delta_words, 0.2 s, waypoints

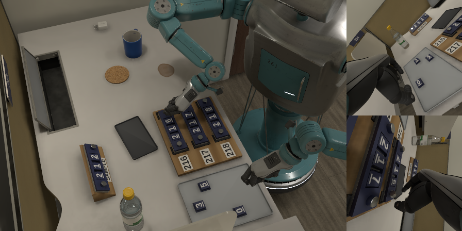R -14 1158 945, -64 70 31, -44 0 -90, 19, tips 15 23 125, 15 70 125, 6 44 74. L 255 1070 592, 0 100 0, 95 0 33, 22, tips 16 -21 107, 16 -73 108, 7 -44 74. Base. Camera 1228, 0 79 62, 100 0 0

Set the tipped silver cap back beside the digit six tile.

R down 10 near 1 tipaway 0 close 1t500500499i500500500m500500500 L up 1 tipaway 0t500500500i500501500m500500499 B500500500
